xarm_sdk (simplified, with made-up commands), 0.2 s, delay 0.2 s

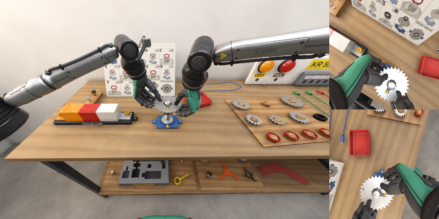R 497 -49 1003, 40 58 -71, -10 -74 -66, 3, tips 16 45 123, 20 67 125, 4 58 126, -13 58 122, -27 60 109. L 527 26 1002, -8 -70 -71, -41 -62 67, 3, tips 15 -44 123, 22 -66 125, 4 -58 125, -12 -57 121, -27 -59 109. Base. Head 0 33. Camera 157 0 1276, 75 0 -67, 0 -100 0
right.set_servo_cartesian([496.6, -49.5, 1002.6, -137.1, -13.7, -20.4])
right.set_gripper_position(27)
right.move_thumb(15.6, 44.7, 123.0)
right.move_index(20.3, 67.3, 125.3)
right.move_middle(3.8, 58.1, 125.6)
right.move_ring(-13.2, 57.6, 121.8)
right.move_little(-27.5, 59.7, 109.5)
left.set_servo_cartesian([527.2, 26.3, 1001.7, 136.6, -13.9, -20.9])
left.set_gripper_position(30)
left.move_thumb(15.5, -43.7, 122.9)
left.move_index(21.6, -65.8, 124.9)
left.move_middle(4.3, -58.2, 124.7)
left.move_ring(-12.1, -57.2, 120.8)
left.move_little(-27.5, -59.4, 109.4)
base.move(0.0, 0.0, 0.0)
head.move(0.1, 32.9)

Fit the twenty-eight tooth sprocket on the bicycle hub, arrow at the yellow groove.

right.set_servo_cartesian([496.6, -49.1, 998.3, -137.3, -13.7, -20.4])
right.set_gripper_position(1)
right.move_thumb(14.6, 49.7, 121.0)
right.move_index(20.2, 62.5, 124.3)
right.move_middle(4.7, 53.1, 122.7)
right.move_ring(-12.3, 56.7, 121.2)
right.move_little(-27.4, 60.1, 109.5)
left.set_servo_cartesian([526.3, 25.8, 997.7, 136.9, -13.9, -21.0])
left.set_gripper_position(0)
left.move_thumb(15.1, -49.2, 121.0)
left.move_index(21.4, -60.9, 123.6)
left.move_middle(4.6, -53.8, 122.7)
left.move_ring(-12.3, -56.4, 120.5)
left.move_little(-27.4, -59.4, 109.4)
base.move(-0.1, -0.2, 0.0)
